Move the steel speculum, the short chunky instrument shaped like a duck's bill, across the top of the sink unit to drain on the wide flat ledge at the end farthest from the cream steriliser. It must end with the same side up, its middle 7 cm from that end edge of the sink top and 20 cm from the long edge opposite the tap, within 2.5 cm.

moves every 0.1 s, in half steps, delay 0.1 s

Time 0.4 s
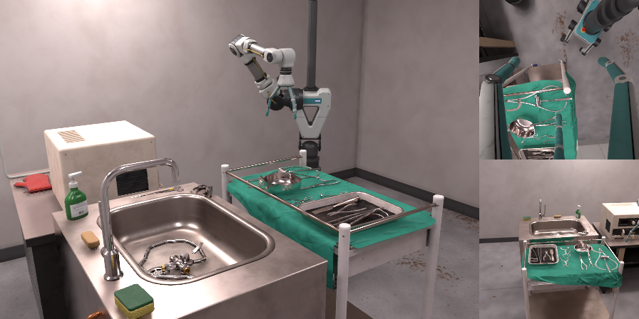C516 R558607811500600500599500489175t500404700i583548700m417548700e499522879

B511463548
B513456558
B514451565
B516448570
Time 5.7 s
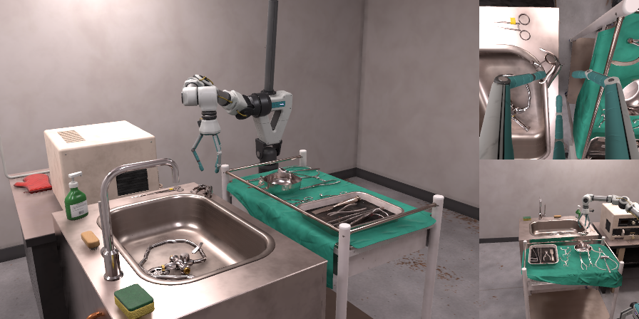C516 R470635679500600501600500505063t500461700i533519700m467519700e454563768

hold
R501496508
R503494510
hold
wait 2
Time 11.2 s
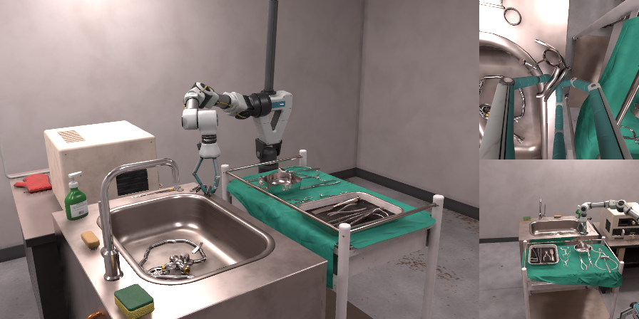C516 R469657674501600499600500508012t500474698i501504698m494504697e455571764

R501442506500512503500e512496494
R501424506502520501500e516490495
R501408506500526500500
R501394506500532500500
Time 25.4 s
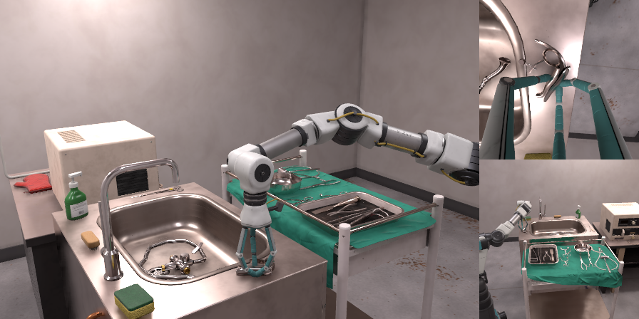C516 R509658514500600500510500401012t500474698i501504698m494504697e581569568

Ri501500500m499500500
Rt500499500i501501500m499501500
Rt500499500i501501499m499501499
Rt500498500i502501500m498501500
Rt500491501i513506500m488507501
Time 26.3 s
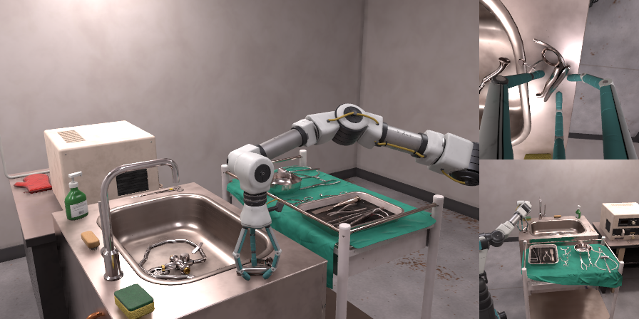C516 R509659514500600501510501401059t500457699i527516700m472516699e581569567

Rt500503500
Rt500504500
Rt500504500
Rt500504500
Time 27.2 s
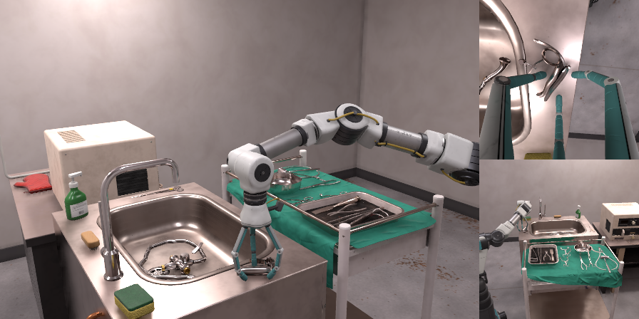C516 R509657514500600500510500401063t500462699i533519700m467519699e581568568

R504434501t500497500i503501500m497502500e502496497
R504416501
R506408502t500495500i504502500m496502500
R506406502i503502500
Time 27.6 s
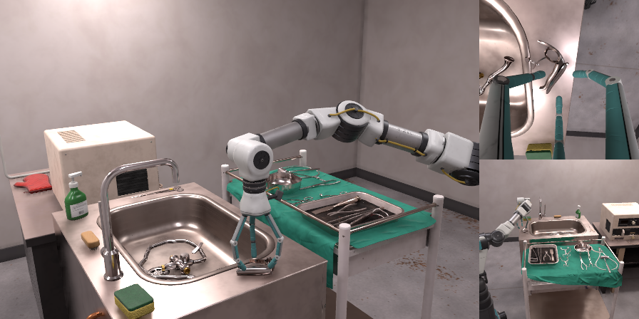C516 R509647514500600499510499401069t500459699i535520699m464521699e582565568

R504414501t500495500i504503500m496502500
R504428501i503502500m497502500
R504448501
R504468501
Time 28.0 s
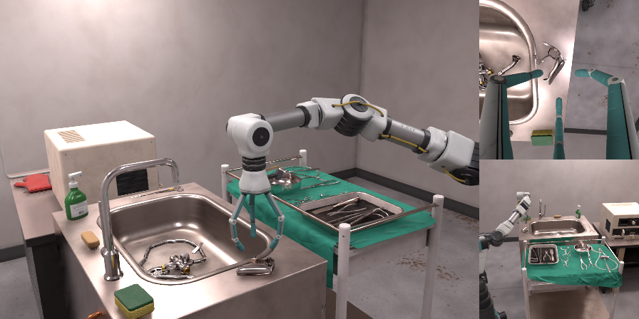C516 R509634514500600500510500401079t500454699i539523699m460523699e584561566

hold
hold
hold
hold
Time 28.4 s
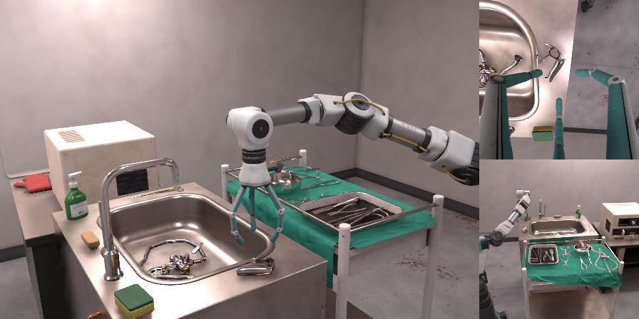C516 R509631514500600500510500401079t500454699i540523699m460523699e584561565

hold
hold
hold
hold
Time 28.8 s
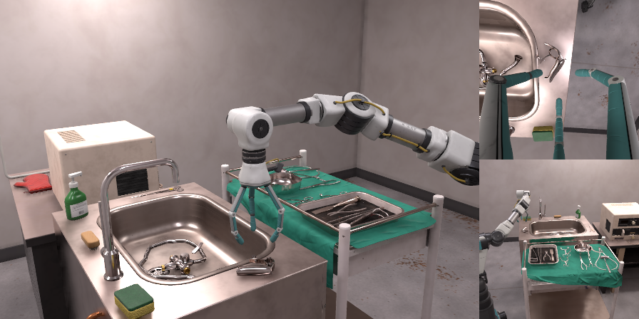C516 R509631514500600500510500401079t500454699i540523699m460523699e584561565

hold
hold
hold
hold
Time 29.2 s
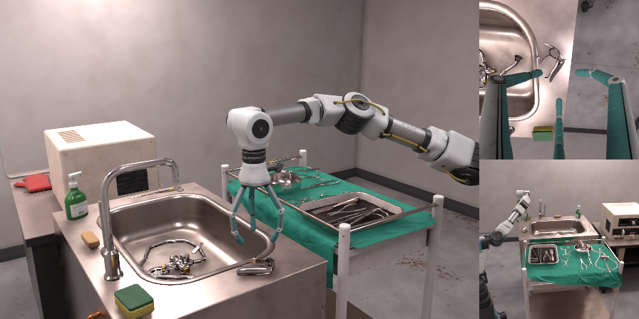C516 R509631514500600500510500401079t500454699i540523699m460523699e584561565

done
